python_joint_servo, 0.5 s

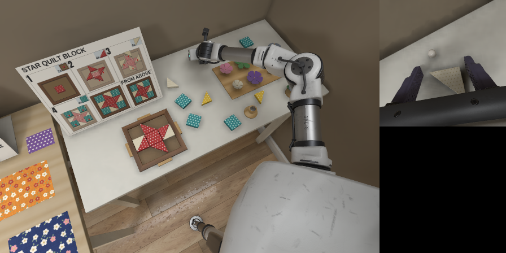R joints -7 103 -124 75 -109 39 71, 844 442 25, 56 31 -77, 49 -87 1, 71. Torso joints 613. Base. Camera 143 273 814, 38 10 -92, 32 -95 3
arm.servo_j([-0.130, 1.796, -2.171, 1.302, -1.907, 0.683, 1.245])
arm.gripper.move(0.071)
torso.move(0.613)
base.move(0.000, 0.000, 0.000)

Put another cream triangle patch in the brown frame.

arm.servo_j([-0.128, 1.795, -2.172, 1.304, -1.912, 0.682, 1.248])
arm.gripper.move(0.044)
